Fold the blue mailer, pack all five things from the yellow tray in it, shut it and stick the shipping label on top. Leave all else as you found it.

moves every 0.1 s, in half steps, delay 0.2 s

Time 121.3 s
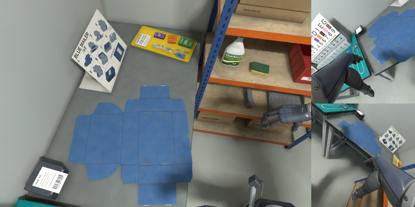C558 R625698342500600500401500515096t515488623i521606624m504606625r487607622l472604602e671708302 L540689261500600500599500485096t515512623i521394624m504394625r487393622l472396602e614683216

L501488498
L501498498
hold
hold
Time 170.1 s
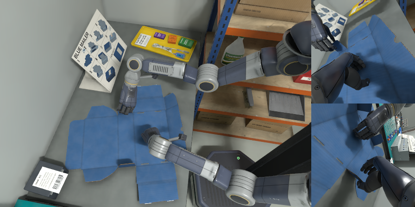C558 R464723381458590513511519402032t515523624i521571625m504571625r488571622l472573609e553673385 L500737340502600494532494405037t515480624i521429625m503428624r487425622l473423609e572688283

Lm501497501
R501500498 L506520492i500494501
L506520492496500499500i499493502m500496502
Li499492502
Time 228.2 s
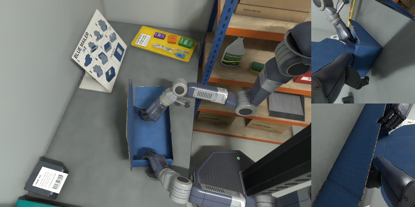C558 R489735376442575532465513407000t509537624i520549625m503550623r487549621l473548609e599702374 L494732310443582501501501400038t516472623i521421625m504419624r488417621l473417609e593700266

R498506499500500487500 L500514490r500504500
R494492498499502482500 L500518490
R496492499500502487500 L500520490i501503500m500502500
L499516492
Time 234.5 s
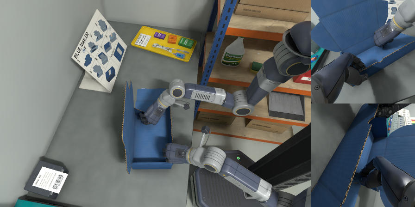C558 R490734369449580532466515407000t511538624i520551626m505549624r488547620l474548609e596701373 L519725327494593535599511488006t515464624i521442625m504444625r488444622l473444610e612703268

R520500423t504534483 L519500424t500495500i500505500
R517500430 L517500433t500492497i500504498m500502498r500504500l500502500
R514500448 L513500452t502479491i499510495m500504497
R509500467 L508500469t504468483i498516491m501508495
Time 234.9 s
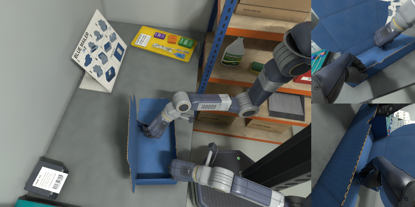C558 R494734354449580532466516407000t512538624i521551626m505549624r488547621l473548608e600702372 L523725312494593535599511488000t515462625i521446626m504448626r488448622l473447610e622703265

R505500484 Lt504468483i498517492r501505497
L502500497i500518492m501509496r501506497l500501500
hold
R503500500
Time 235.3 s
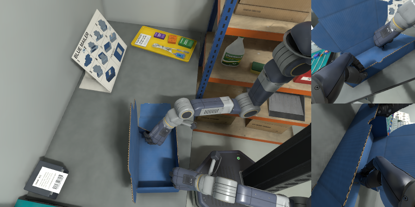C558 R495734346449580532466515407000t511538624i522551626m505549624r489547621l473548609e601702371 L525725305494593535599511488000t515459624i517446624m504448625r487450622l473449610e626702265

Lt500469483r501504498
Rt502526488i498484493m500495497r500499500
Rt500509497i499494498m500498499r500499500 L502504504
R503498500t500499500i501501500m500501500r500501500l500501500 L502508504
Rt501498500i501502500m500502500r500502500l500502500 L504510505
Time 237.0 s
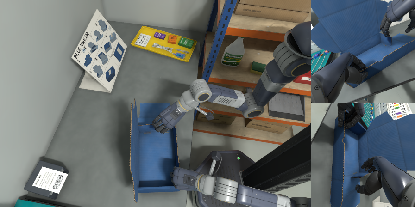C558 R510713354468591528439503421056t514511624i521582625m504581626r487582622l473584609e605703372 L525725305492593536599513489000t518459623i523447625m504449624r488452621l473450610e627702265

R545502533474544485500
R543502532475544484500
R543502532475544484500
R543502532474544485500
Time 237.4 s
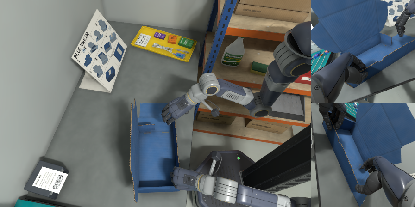C558 R522714361487598516416497446055t515512624i521582626m504581626r487582622l473584609e614703372 L525725305492593536599513489000t518459623i523446625m504449624r488452621l473450610e627702265

R543502532474544485500
R540506530474544485500
R532516524475540486500
R517550518486524492500
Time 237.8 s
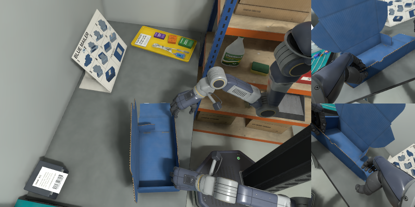C558 R532714367500600498403500478055t515512624i521582626m504581626r487582622l473584609e622702372 L525725305492593536599513489000t518459623i523446625m504449624r488452621l473450610e627702265

R498576509
R469554502
R441516496500500500500
R430498480
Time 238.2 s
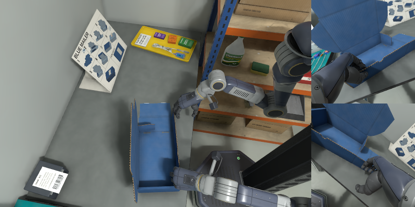C558 R536726370506599486400505496055t515512624i521582626m504581626r487582622l473584609e630701371 L525725305492593536599513489000t518459623i523446625m504449624r488452621l473450610e627702265

R437496463
R454496448
R472496437
R497498430i500501499
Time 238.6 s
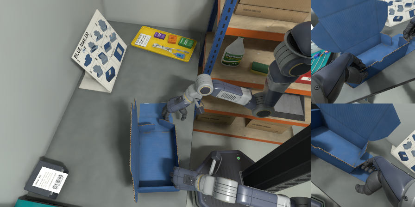C558 R523726366506599486400505496054t515512624i521581626m504581626r487582622l473584609e618703372 L525725305492593536599513489000t518459623i523446625m504449624r488452621l473450610e627702265

R519502432i500501499
R540502443
R549502457
R534502478
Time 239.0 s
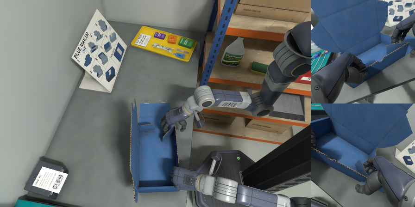C558 R523726350505599486400505496055t515512624i521582625m504581626r487582622l473584609e616703373 L525725305492593536599513489000t518459623i523446625m504449624r488452621l473450610e627702265

R512502494
hold
Ri500498501
R499498502t500496501i500501501m499503500r500504500l500502500
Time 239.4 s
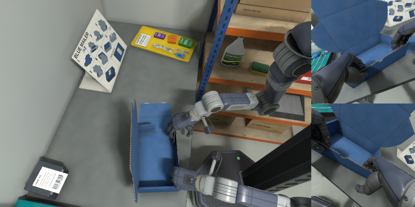C558 R528726346505599486400504497056t515512624i521584625m504582626r487582622l473584609e622702375 L525725305492593536599513489000t518459623i523446625m504449624r488452621l473450610e627702265

R487480508m499504499
R472458517i500501500
R471446526m500501500l500502500
R479448534502502501500 L504518505498500493500
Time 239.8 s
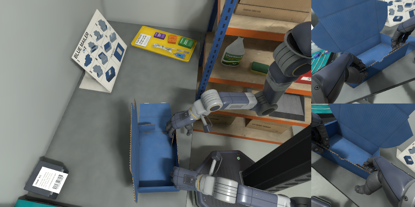C558 R527723346505599486400505496062t515508625i521585626m503585625r487585622l473586609e620703374 L525725305492593536599513489000t518459623i523446625m504449624r488452621l473450610e627702265

R489470559508508516500 L493494502499500484500
R495492584513516532500 L481466498501500476500
R502504594516520539500 L470446497501500468500
R505508594516522542500e604478510 L470448497501500466500
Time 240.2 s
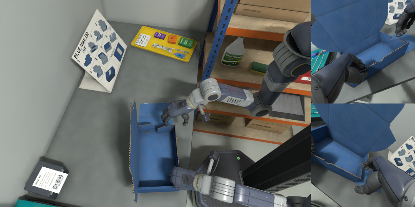C558 R522715357496599490400497501063t515508625i521585626m504586625r487586622l473588609e614703373 L524724305499594535599505488000t518459623i523446626m504449625r488451621l473450610e624703266

R505514584515520544500 L482468497500500477500
R504522575514518545500
R505534564513514547500 L501496498i497518491
R505544551511510548500 L503498500
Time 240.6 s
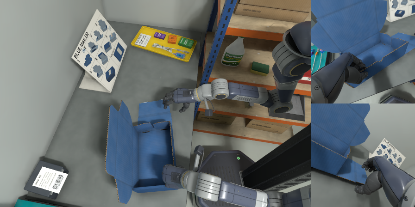C558 R521716375469595502406469512063t515508625i521585626m504586625r487586622l473588609e636699375 L519716305517592536598487488000t518459623i523446626m504449625r488452621l473450610e604702270

R504546538509508544500
R501544528506506539500
R486538522505504531500
R459532515
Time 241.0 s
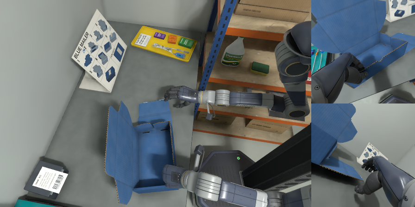C558 R521725388437576514425435516063t515508625i521585626m504586625r487586622l473588609e648693366 L519715305517592536598487488000t518459623i518447625m503449625r488452621l473450610e603702270

R442522507
R437508501
R451500499
R478500499t500500499
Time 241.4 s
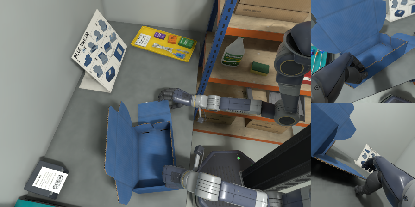C558 R511731391430569516433428516062t515508625i521585626m504586625r487586622l473588609e638697360 L519715305517592536598487488000t518459623i518447625m503449625r488452621l473450610e603702270

hold
hold
hold
hold
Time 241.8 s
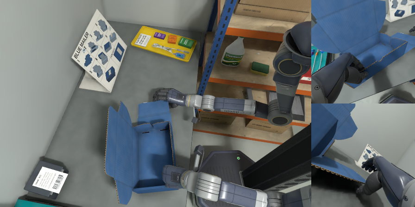C558 R506731391430570516432428516062t515508624i521585626m504586625r487586622l473588609e633699361 L519715305517592536598487488000t518459623i518446625m503449625r488452621l473450610e603702270

L513514500500498510500
L523530500500498523500t501469484
L527536500498500529500
L526538502498500526500
L522548504498500519500t501470484i502519491r500503499
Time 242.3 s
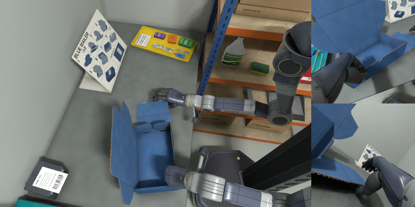C558 R506731391430570516432428516062t515508624i521585626m504586625r487586622l473588609e633699361 L521719305509593536599495488000t518458623i518446625m503449625r488452621l473450610e611703268

R500492500500502500500 L516552505500500513500
R494464501499504494500t500501501 L510538503
R491434498497506488500 Lt501470484i499518492r501503498
R488424486494506478500 L508534503498500493500
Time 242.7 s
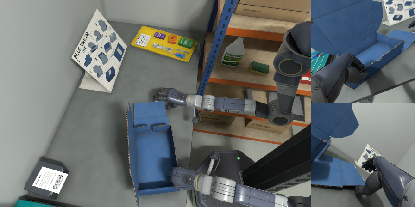C558 R506731391430570517432428517063t515508624i521585626m504586625r487586622l473588609e633699360 L524726305493593535599512488000t519458623i520446625m504449624r487453621l473450610e626702265

R490430470492504467500
R492446457489498457500t501504500 Li491517493
R493464445487490450500t501505500
R495482436487482448500
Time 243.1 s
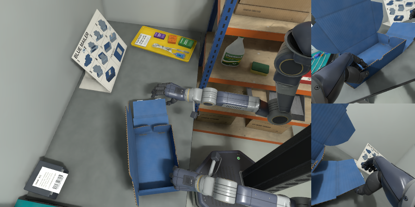C558 R505717388443581516422441522065t514505625i521585626m504586625r487586622l473588609e631700363 L524726304491593535598514489000t523459623i529446625m504451624r488454620l477450609e627702265

R497496433489474447500t502503500 Li497520490r501502499
R498504436491468451500
R500510440491464456500t502501500
R503510450485460459500t501499500
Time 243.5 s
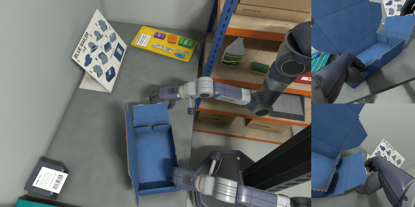C558 R506712375476597504404476515061t514510625i521585626m504586625r487586622l473588609e613703375 L525727305492593535598513488000t521456623i520444626m503449624r488452621l474449610e627702265

R503508460485462464500t500498500
R501504478488476479500i501500500
R500502493
hold
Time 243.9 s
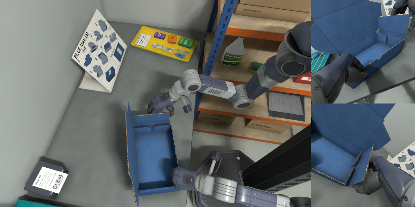C558 R507714363507599493401506488061t516510625i521585626m504586625r487586622l473588609e595700383 L525727305492593535598513488000t521456623i516445625m503448624r488452621l474450610e627702265

hold
hold
hold
R498502499i500499500
R498504499
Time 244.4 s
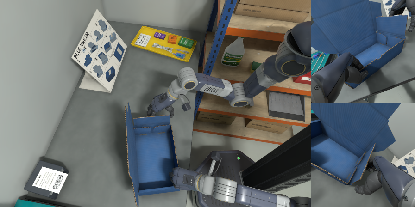C558 R508714362510599490402508484062t516509625i521586626m504586625r487586622l473588609e594700383 L524727305492593535598513488000t521456623i516445625m503448624r488452621l474450610e627702265

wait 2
R500500500
hold
R495496496503490502500
R487490490505474506500
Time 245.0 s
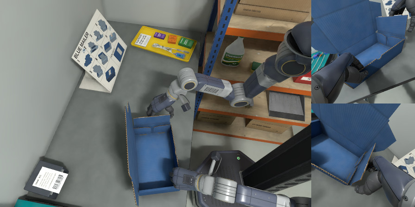C558 R507715362510599490402508484062t516509625i521585625m504586625r487586622l473588609e594700383 L524727305492593535598513488000t521456623i516445625m503448624r488452621l474450610e627702265

R486492485507466510500i501500499 L506528502
R493500482511470516500 L506530502
R500508480514476521500
R505512476518478523500i501503500 L508530503
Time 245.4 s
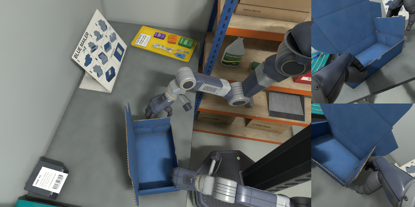C558 R505713360507600495405505469061t516509625i521584625m504586625r487586622l473588609e592699384 L524727305492593535598513488000t521456623i516445625m503448624r488452621l474450610e627702265

R506518475519478524500
R505526476516482525500i503506501
R505532484513486520500i503507501
R504534491512486517500i504508501
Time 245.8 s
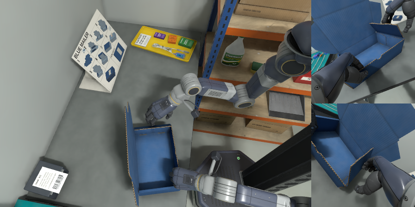C558 R505715358489599508411494454060t516509625i519581624m504586625r487586622l473588609e599701382 L524727305491593535598514488000t521456623i516445625m503448624r488452621l474450610e627702265

R501532496509488514500i504508501 L505530504
R499530502507490510500
R499524504506494505500
R499520504503498500500m501500501
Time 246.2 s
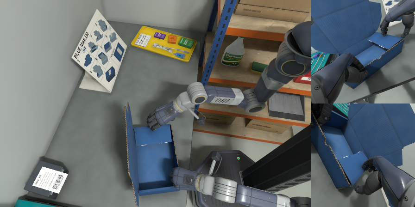C558 R505719356474595514417486445062t516508625i521586625m504586625r487586622l473588609e609703377 L525727305491593535598514488000t521456623i516445625m503448624r488452621l474450610e627702265

Ri500498500m501500501
hold
Ri499497500
R496508502501490488500i498496500m501501502
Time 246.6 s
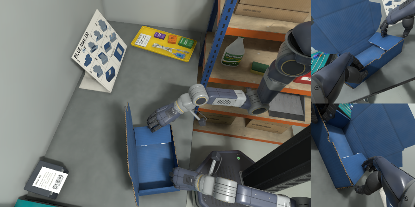C558 R505721356467593515421482442064t516508625i523590626m503585624r487586622l473588609e612703376 L525727305491593535598514488000t521456622i516445625m503448624r488452621l474450610e627702265

R491496498502470481500i498495500m502501502 L506532502
R487496488502458474500
R484504478504456468500i500497500
R487512478507456470500m499500500
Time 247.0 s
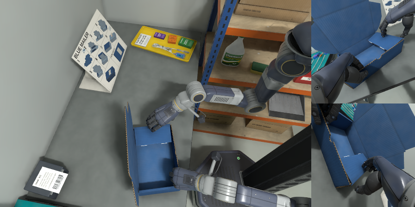C558 R504720355471595512426486434063t516508625i521587625m504585626r487586622l473588609e607703378 L525727305491593535598514488000t521456622i516445625m503448624r488452621l474450610e627702265

R491520488508456476500m499500500
R495524496510454483500i500501500
R499528502512454487500e451474526
R502532507518454493500
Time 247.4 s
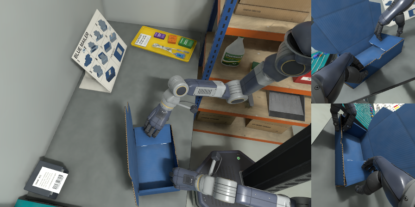C558 R502721352485598510448501415061t516508625i521584625m504586626r487586622l473588609e588698387 L524727305491593535598514488000t521456623i516445625m503448624r488452621l474450610e627702265

R506532512520456503500m500499500
R513532512520458510500 L506532502
R520534520518464513500
R518530526513474510500m501497500
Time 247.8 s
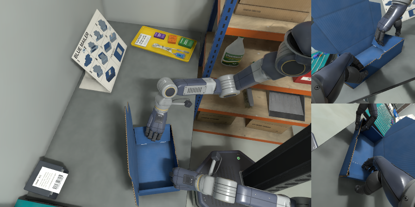C558 R503727352487598516481513403063t516508625i521585625m504587626r487586622l473588609e580693391 L524727305491593535598514488000t521456623i516445625m503448624r488452621l474450610e628702265

R508520533506488505500
R497508530
R496506525i500496501
R496504522i500494501m501494500
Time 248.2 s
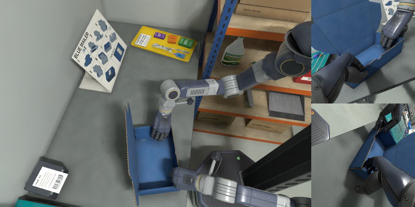C558 R506733357475594522503523403063t516508625i521587625m504586625r487586622l473588609e585695392 L524727305491593535598514488000t521456623i516445625m503448624r488452621l474450610e627702265

R495504524i500492501m501492500r500498500
R494506525i500489500m501490499r500496500
R494506528i500487500m500488499
R494506528i500485500m500486499r501494500
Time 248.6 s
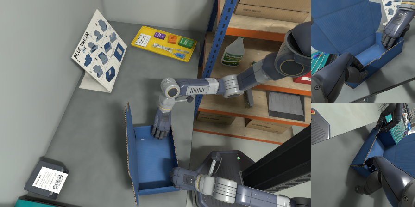C558 R506733359474594521504522403069t515508625i521593625m504592626r487589622l473588609e585695392 L524727305491593535598514488000t521456622i516445625m503448624r488452621l474450610e627702265

R492510527i500484500m501485499r501493500
Ri500482500m501483499r501492499
R493510522i500482500m501483499r500492499
Ri500482500
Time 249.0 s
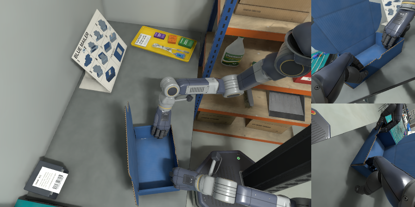C558 R506733360474594520505522403068t515508625i521592625m504591625r487589622l473588609e585695392 L524727306491593536598514487000t521456622i516445625m503448624r488452621l475450610e627702265

R494508521i500483499m500485498r500494500
Rm500486498
Rr501496501
Rr501498501
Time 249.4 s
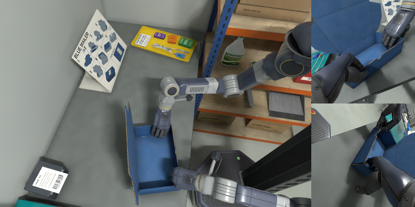C558 R506733360474594520504522403062t515508625i521586625m504586625r487584621l473588609e585695393 L524727306491593535598514487000t521456622i516445625m503448624r488452621l475450610e627702265

Ri500489500
Ri500490500m501491499r500499500
R497502518i500491500m501492499r499500500
R494502521r500501500
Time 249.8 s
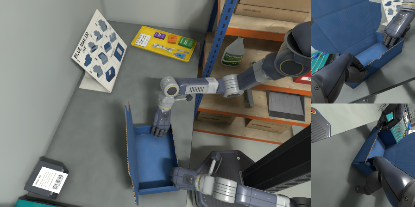C558 R505734361474594521504523403059t515508625i521582625m504582625r488583622l473588609e585695393 L524727306491593535598514487000t521456622i516445625m503448624r488452621l475450610e627702265

R494500521i500492500m500493500r500501500
R494500521i500492500r500501500
R494500521m500492500
Ri500491499m500492499
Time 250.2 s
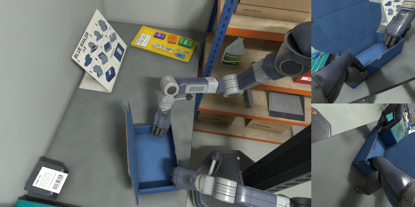C558 R506733362475594521504523403061t515508625i521584626m504584625r488585622l473588609e585695393 L524727306491593535598514487000t521456622i516445625m503448624r488452621l475450610e627702265

R494502518
hold
hold
R475502506487496518500t500505500i500497500m500497500r500500499l500495500
R455500497471490536500i500499500m500499500r500500499
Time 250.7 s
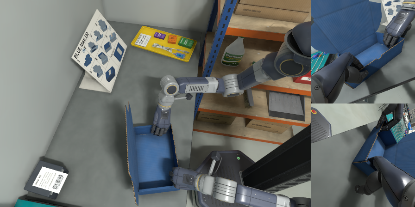C558 R506733362475594521504523403063t515508625i521586625m504586626r488587622l473588609e585695393 L524727306491593535598514487000t521456622i516445625m503448624r488452621l475450610e627702265

R445494494462484544500i499500500r500501500l499496500
R448492493465478544500t499504500l499496500
R466494492478486529500t499500500i500499500r500499501l500499500
R486496495492496511500t500508499i500494500m500497499
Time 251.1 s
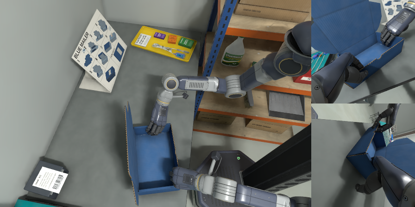C558 R498733361454589501509506401058t516513625i521585625m504585626r488587621l473583609e589697392 L524727306491593535598514487000t521456622i516445625m503448624r488452621l474450610e627702265

R497500498t501520497i500488500m500494499r500497500
R499502502t503531492i500483498m500491498r500496500
R498504503t502523493m500493499r500496500
R498508506t499483503i501500500m500498501r500494500l500498500
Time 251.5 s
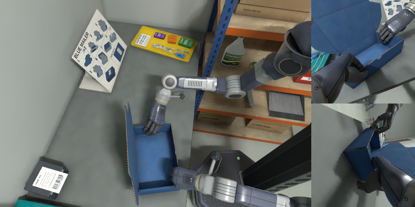C558 R493732359444582489516498401044t515522624i521580625m504582625r488585622l473582609e589697392 L524727306491593535598514487000t521456622i516445625m503448624r488452621l474450610e627702265

R497512508i500501501
R498516509i500501501
R497518508m500499501
R496520509
